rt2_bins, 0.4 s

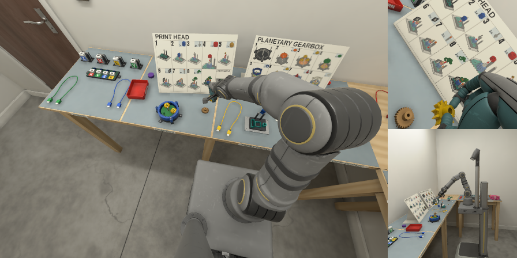R 472 174 133, 5 0 -100, 92 38 5, 4, tips 15 26 90, 16 49 91, 6 38 52. Base. Camera 2 171 686, 46 9 -89, 19 -98 0

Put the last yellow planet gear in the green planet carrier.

0 108 195 119 126 128 183 255 128 128 128 128 128 128 128 128 128 128 128 128
